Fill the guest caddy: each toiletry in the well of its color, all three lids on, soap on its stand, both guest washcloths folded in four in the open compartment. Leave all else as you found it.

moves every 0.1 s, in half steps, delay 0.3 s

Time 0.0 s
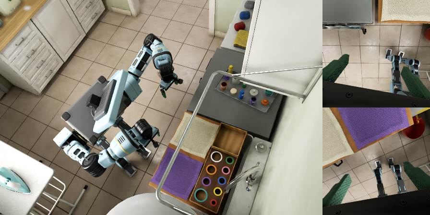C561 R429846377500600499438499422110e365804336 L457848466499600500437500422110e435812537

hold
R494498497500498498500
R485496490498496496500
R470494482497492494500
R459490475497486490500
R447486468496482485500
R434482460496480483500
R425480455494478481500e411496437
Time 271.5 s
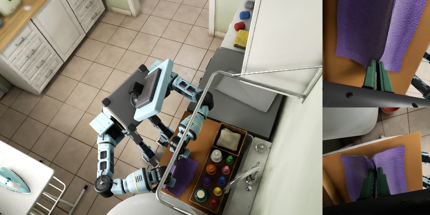C561 R447885329500600500411500546006e372833315 L469885368500600500411500546004e510834433

R472452515 L472452515
R477458511500500500500 L476458513e492472501
R483468510e485482504 L481468510e492474501
R487478507 L487478507
R494488503 L494488503
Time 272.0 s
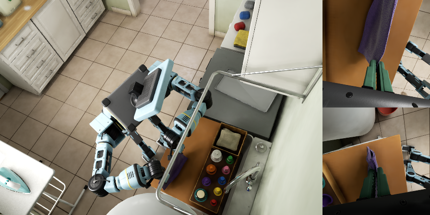C561 R440872332500600500411500546006e366828315 L461871372500600500411500546004e508827432

hold
R500500500
hold
hold
hold
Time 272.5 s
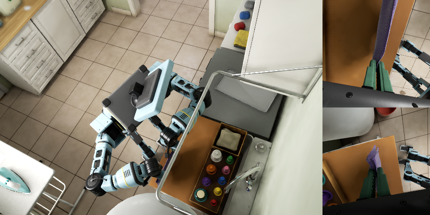C561 R438868334500600500411500546006e363825316 L459867373500600500411500546004e507823432

hold
hold
hold
hold
hold
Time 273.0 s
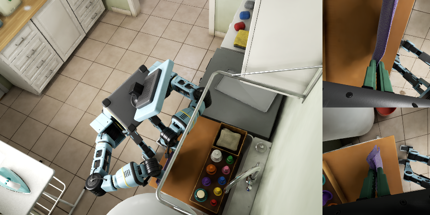C561 R438867334500600500411500546006e363825316 L459867373500600500411500546004e507823432

hold
hold
hold
hold
hold
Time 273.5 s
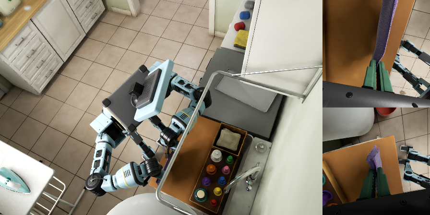C561 R438867334500600500411500546006e363825316 L459867373500600500411500546004e507823432

hold
hold
hold
hold
hold
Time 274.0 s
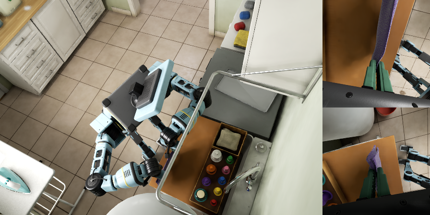C561 R438868334500600500411500546006e363825316 L459867373500600500411500546004e507823432

hold
hold
hold
hold
hold
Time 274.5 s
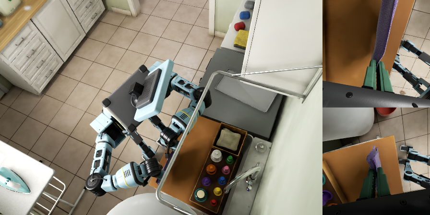C561 R438868334500600500411500546006e363825316 L459867373500600500411500546004e507823432

hold
hold
R507508495 L508508497
R515518492 L517518492
R523526489 L526524487
R528528485 L528526485
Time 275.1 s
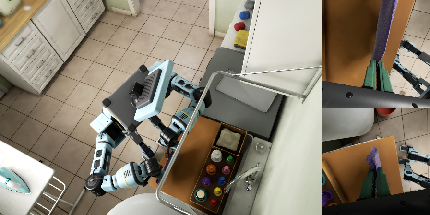C561 R438868334500600500411500546006e363825316 L459867373500600500411500546004e507823432

R530528483 L530530485
R530528483 L530530485
R532530484 L532530484
R532532484 L532530484
R532532484 L534530484
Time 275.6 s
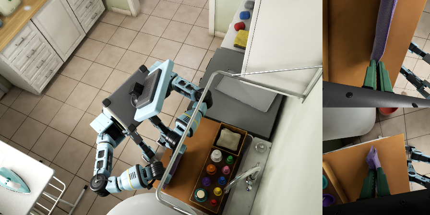C561 R444874330500600500411500546006e369828315 L465874370500600500411500546004e509827433

R530530483 L532530484
R530530483 L530530483
R528530483 L530530485
R528530485 L530530485e502512500
R528530485 L530528485e500510498
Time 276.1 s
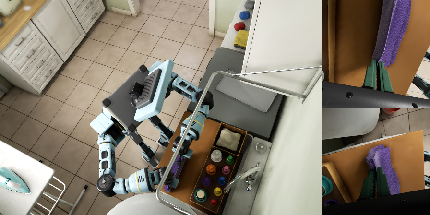C561 R452881326500600500411500546006e376832316 L473881366500600500411500546004e510833433

R528530485 L528528487e500512498
R526530485 L526530487
R524526487 L526526487
R521524488 L523522489
R519518488 L521518490
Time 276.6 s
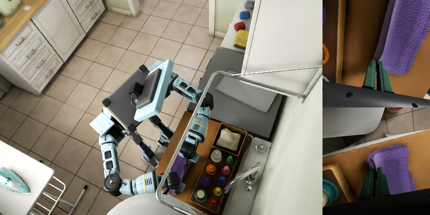C561 R461890322500600500411500546006e383836317 L482890361500600500411500546004e511837433

R517514490 L517516492
R511508495 L511508495
R502504498
hold
hold
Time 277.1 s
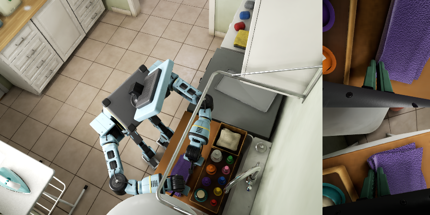C561 R467896319501600500411500546006e389839318 L488896358499600500411500546005e510840432

R500500498500500502515 L502500500500500500516
R500498498 L502498498
R504494498 L504494496
R506490499 L504490496
R506484497 L506484497
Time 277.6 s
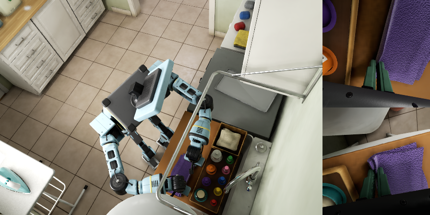C561 R467896318500600500411500546013e390839318 L488896358499600500411500546007e510841432

R506478497500500500504 L506478497500500500505
R502474500e502482502 L500474498
R498474502500500500504e494478501 L496472504500500500503
R492474503500494500500e490484499 L496472514500496500500
R489476505500488500500 L499472524500490500500
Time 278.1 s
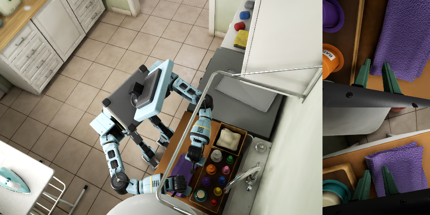C561 R469893318500600500411500546025e391837319 L490893357500600500411500546026e510839432

R489484505500480500500 L500474536500484500500
R489490505500474500505 L503476547500478500505e528478537
R489492505500468500500 L504478555500474500500
R487492505500466500503 L505478559500472500503
R487494507500466500500 L505478561502472502500
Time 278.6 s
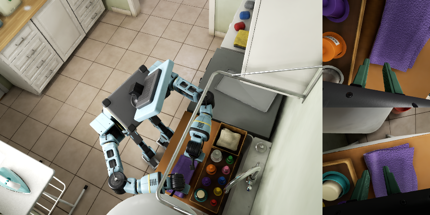C561 R467887319500600500407500538029e389833319 L489885362500600500408500540029e513835435

R487496507500466500500 L507478561502472502500
R487498505500464500500 L509480561500472500500
R488500503502464500505 L511482562500472500503
R490500503502466500500 L515484564502470500500e523484559
R490502503500466500500 L517486564502468500500
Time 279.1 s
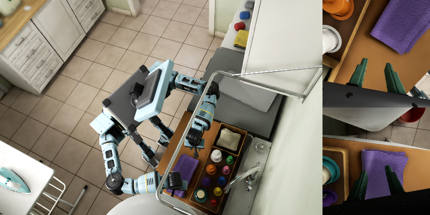C561 R463885320500600499400500507037e386833318 L491879378500600500401500515037e521831449

R492504501500466500500 L519488567500468502500
R492506501500466500504 L521490567500468502500
R492504501500466500500 L523488567502466500500
R492504499500466500500 L523488567502466500504
R492506499500466500500 L521490565500468500500e508492569
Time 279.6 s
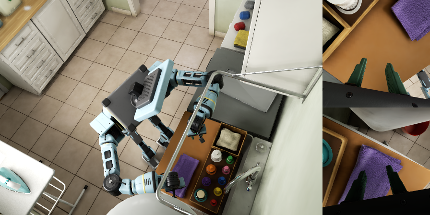C561 R460885321500600500404500474042e383834317 L495875396500600499401500486040e528828465

R494506501500466500504 L521490565500468500500
R494508501500466500500 L523490567502468500500
R494508499500468500500 L525492567502468500500
R496512498502470500500 L527494567500466500500
R496514500502474498500 L526494569500466500500
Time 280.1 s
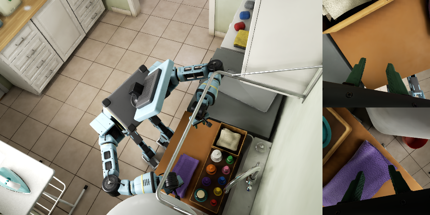C561 R458887321500600500417500444050e381836316 L500872414500600499411500455044e531827485

R498514500502476498500e490500499 L528496570500466502500
R498514500502474498500e492500499 L528496570502466500503
R500516500502476498500 L529498568502466500500
R498518500502478498500 L525498563500468500500
R500512498502480498500 L522496553500474500500
